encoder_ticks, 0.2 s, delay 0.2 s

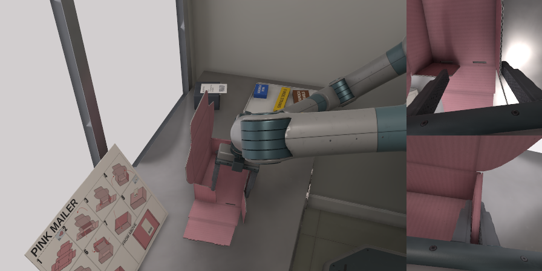R joints 38 18 -63 93 -2 -66 61, 724 -43 25, 78 8 -62, 11 -99 0, 10. L joints 94 30 -125 104 73 -57 2, 611 181 71, 18 4 -98, -96 -21 -18, 99. Torso joints 782. Base. Camera 313 1113 1051, 30 -73 -61, -93 -35 -4
2476,2256,1331,3107,2022,1293,2744,10,3122,2391,626,3226,2883,1396,2073,99,782,0,0,2048

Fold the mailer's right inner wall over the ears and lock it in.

2457,2253,1327,3078,1973,1340,2771,7,3122,2390,627,3219,2893,1397,2062,99,780,0,0,2048
